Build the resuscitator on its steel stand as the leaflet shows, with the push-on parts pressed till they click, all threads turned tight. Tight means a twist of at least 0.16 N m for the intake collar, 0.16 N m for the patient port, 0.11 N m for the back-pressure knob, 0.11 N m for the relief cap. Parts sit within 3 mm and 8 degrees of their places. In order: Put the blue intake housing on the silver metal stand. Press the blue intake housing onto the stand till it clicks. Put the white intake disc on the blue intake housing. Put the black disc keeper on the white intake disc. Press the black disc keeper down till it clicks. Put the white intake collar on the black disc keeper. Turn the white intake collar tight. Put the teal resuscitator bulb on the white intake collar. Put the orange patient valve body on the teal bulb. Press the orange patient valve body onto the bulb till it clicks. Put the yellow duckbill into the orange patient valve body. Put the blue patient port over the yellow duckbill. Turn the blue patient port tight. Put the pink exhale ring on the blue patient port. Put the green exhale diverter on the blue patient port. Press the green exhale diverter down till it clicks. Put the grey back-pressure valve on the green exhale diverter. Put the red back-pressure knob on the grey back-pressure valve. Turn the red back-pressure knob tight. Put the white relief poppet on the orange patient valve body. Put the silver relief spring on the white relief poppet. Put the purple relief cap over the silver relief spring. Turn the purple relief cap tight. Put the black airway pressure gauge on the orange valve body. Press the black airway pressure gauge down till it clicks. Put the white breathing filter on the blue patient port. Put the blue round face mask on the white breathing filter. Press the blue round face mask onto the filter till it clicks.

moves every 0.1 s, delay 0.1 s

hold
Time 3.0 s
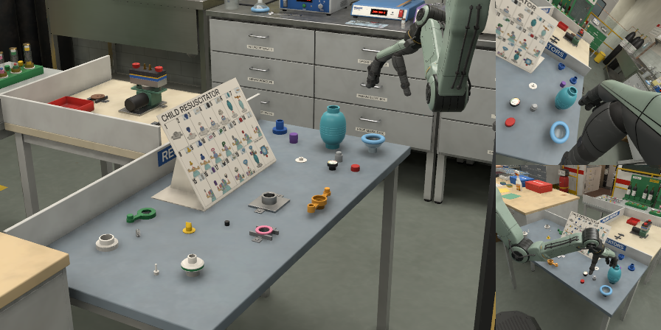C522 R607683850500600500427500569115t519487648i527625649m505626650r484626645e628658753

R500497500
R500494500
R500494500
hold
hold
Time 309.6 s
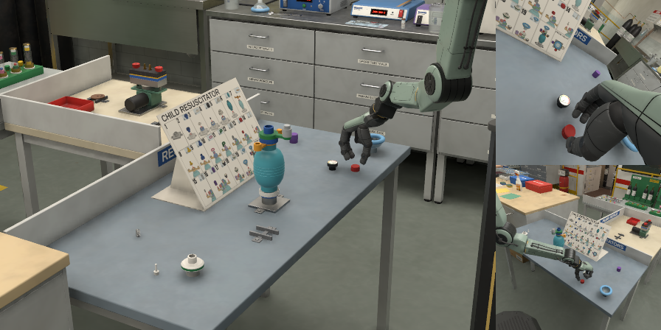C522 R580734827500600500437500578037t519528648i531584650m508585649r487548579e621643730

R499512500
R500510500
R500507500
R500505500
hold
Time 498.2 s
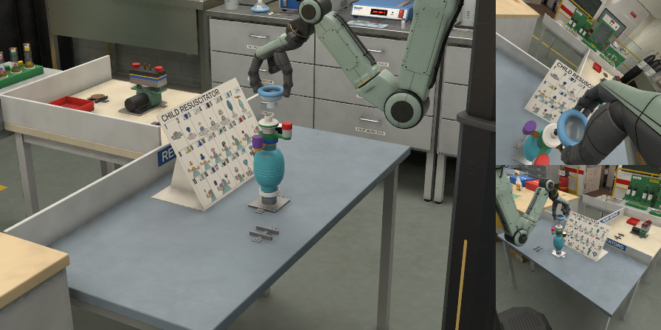C522 R511658770501600500419500559071t519510649i531601650m508601650r486552568e597658731

R500512500
hold
hold
hold
R499501500
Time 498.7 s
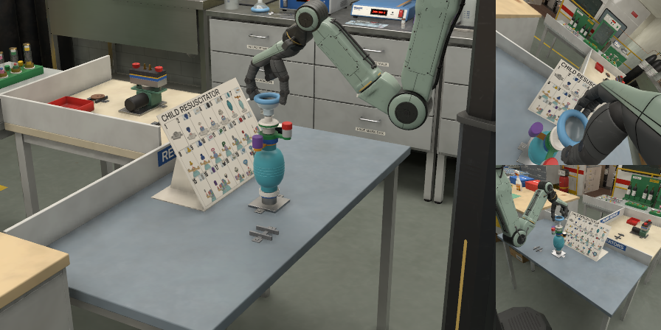C522 R510662768500600500419500559071t519510649i531601650m508601650r486552568e599659729

R499502501
R500503501
R500503500
R500504500
R500504500
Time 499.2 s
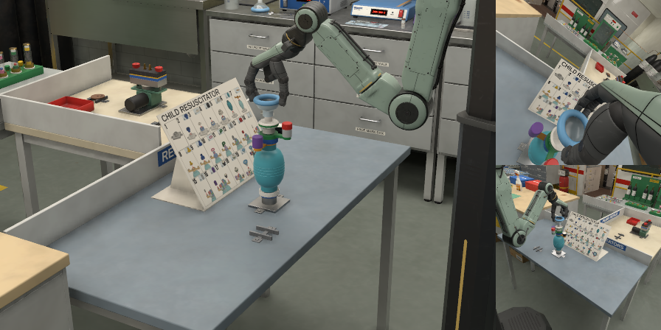C522 R510663769500600500419500559071t519510649i531601650m508601650r486552568e599659729

hold
hold
hold
R500503500
R500505500
R500505500
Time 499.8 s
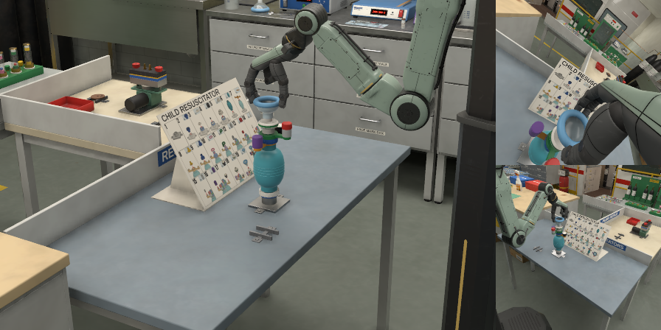C522 R510665769500600500419500559071t519510649i531601650m508601650r486552568e600659729

R500505500t500512500i499493500m501494499
Rt500504500i500498500m500498500
Rt500499500i500501500m500501500
hold
Ri500501500m500501500
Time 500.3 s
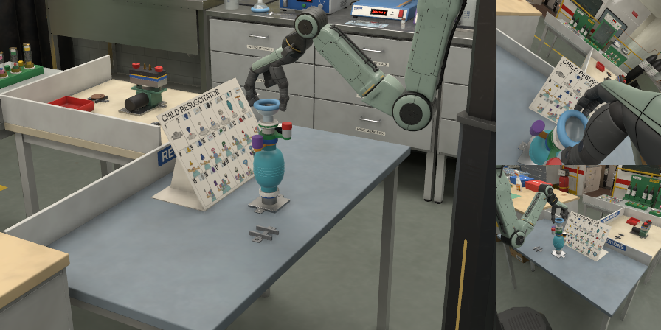C522 R510667769500600500419500559074t519508649i531602650m508602650r486552568e601659728

Rt500499500i500501500m500501500
Rt500497500i500503500m500503500
Rt500494500i500506500m500507500r500498503
Rt500496500m500506500r501497507
Rt500498500r501497508
R500499500r501498508
R500496500t500501500r500499505
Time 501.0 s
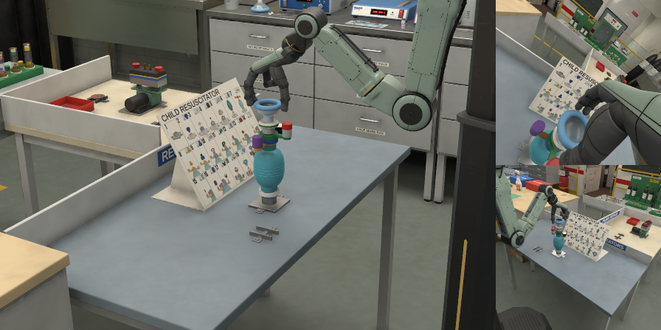C522 R509667769500600500419500559086t519503649i531608650m508608650r487549575e602659728

R500492500r500500504
R500490500
R500490500
R501492500
R501495499
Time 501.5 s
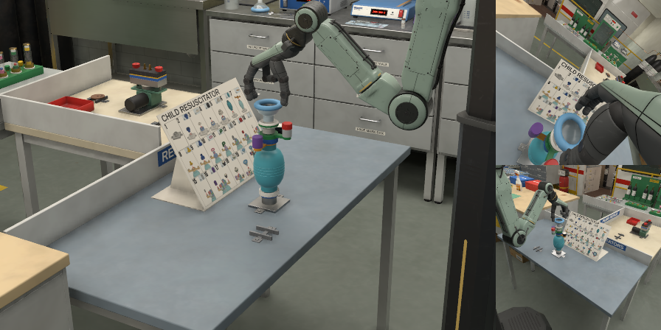C522 R510662769500600500419500559085t519504649i531608650m508609650r487549580e599659729

hold
R500499500
Rt500501500i500499500m500498500
Rt500505500i500496500m500495500
Rt500508500i500492500m500492500
Rt500511500i500490500m500490500
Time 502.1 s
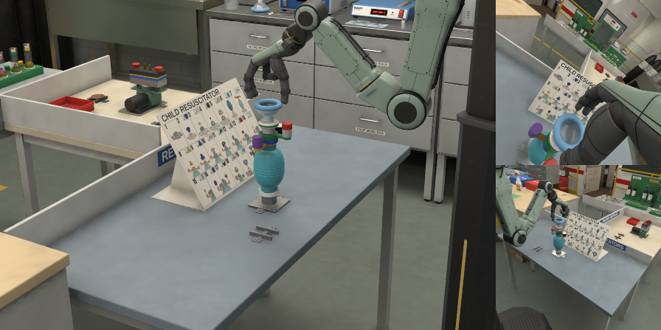C522 R510661769500600500419500559080t519506649i531606650m508605650r487549580e598659730

Rt500511500i500489500m500489500
Rt500510500i500490500m500490500
Rt500503500i500495500m500495500
Rt500502500i500496500m500496500
Rt500502500
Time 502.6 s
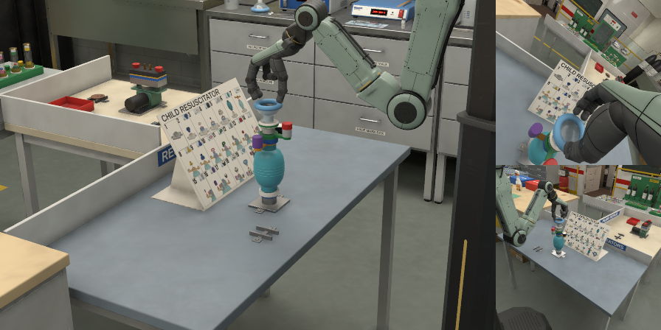C522 R510661769500600500419500559054t519519649i531592650m508592650r487549580e598659730

Ri499497499m500497499r500500499
R500501500t501500500i500499500m501500500r500499500
R500504500t500501500m500499500r500499500
R500506500i500501500m500501500r500500501
R500508500
R501510500m500501500
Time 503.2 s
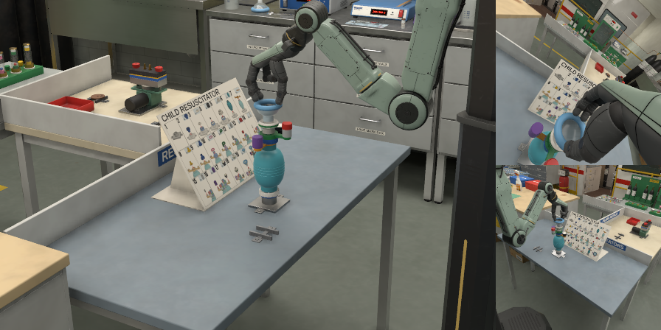C522 R510663769500600500419500559050t519521649i531590650m508590650r487548580e599659729

R501513500
R500517500
R501520500t500501500
R501524500m500501501
Rt501504500i500499501m500500501r500500499
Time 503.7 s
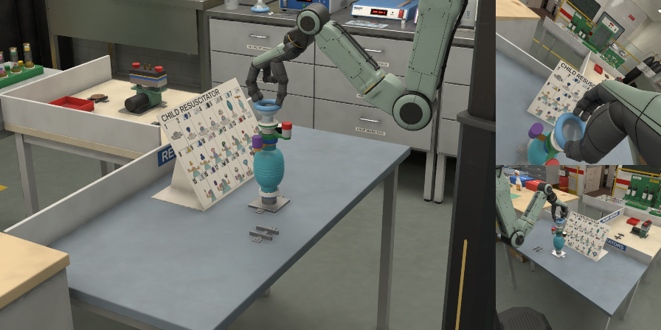C522 R510663769497600501419497559050t519521648i531590649m508590649r487548580e601659729

Rt501510499i500496500m500497500r500500497
R500524500t501516498i499493500m500494499r500500496
hold
R501523500r500500496
R500518501t502513498i500493499m500499500
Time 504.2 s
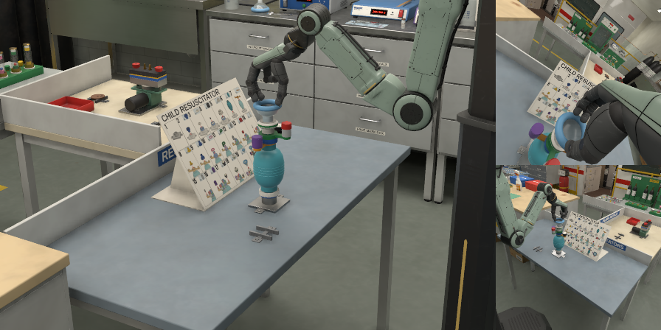C522 R510663768497600500419497559047t519523648i530592650m508585648r487548576e601659728

R500512501t502510500i500494500m500501501r500500497
R500506501t501506500i500495500m500503501r500500497
R500501501t501505500i500496500m500503501
R500496500t501503500i500497500m500503501r499500500
R500493500t501500500i499500500m500504501r500500505
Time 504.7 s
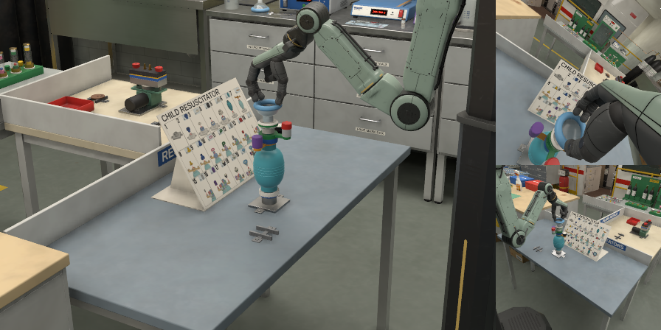C522 R510663769499600500419499559046t519523649i531590650m508587649r487549572e600659729

R499493500t500496500i500503500m500505501r500499507
Rr500500507
R500500500m500502500
Rt500498500
R501499500
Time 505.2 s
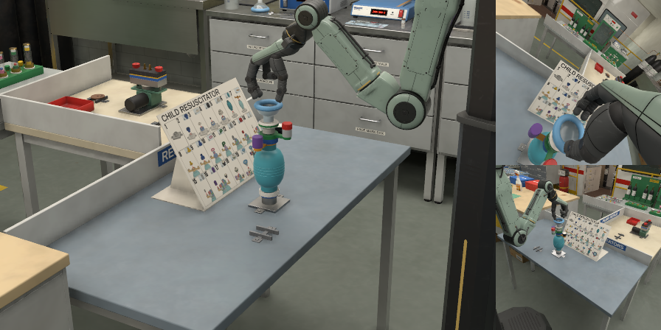C522 R510661768500600500419500559052t520521649i531592650m508592650r486548580e598659730

R501493500
R500486500
R499480500
R499476500
R500477500
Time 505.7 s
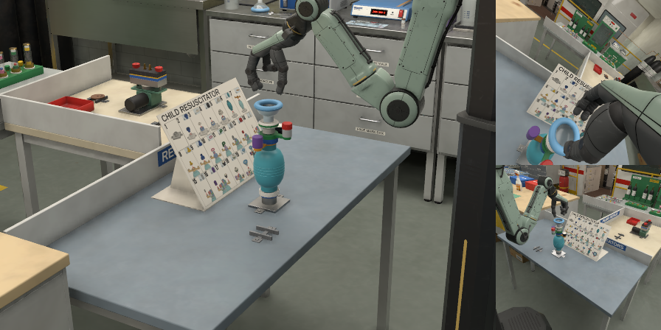C522 R510654768500600500419500559053t520520649i531592650m508592650r486548580e594658731

R500482500
R500490500
hold
hold
hold
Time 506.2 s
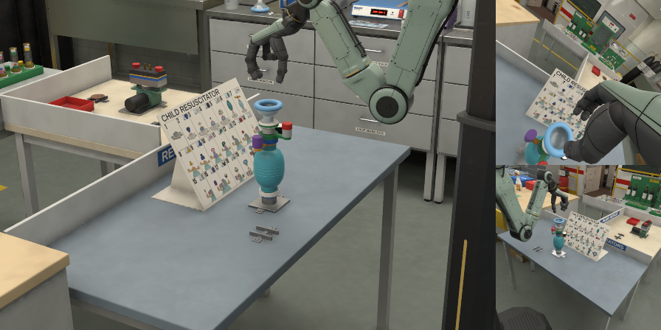C522 R510647768500600500419500559053t520520649i531592650m508592650r486548580e588656734

hold
hold
hold
hold
hold
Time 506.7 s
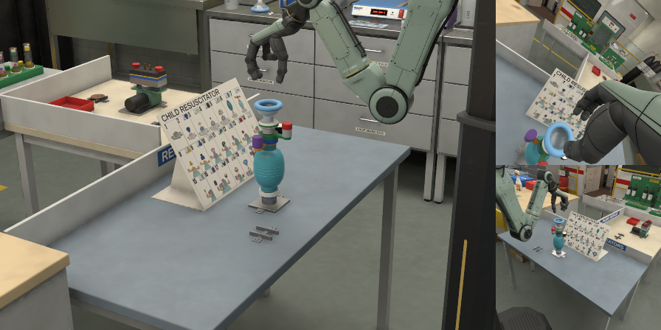C522 R510647768500600500419500559053t520520649i531592650m508592650r486548580e588656734

hold
hold
hold
hold
hold
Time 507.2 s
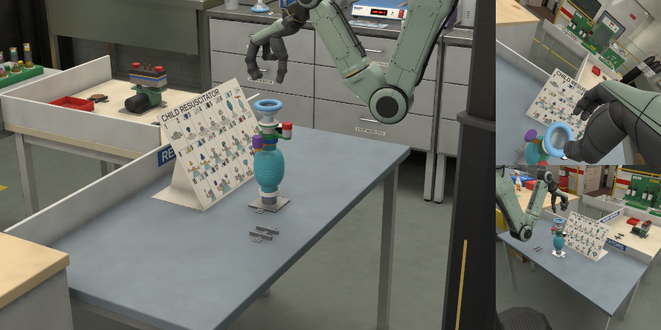C522 R510647768500600500419500559053t520520649i531592650m508592650r486548580e588656734

done
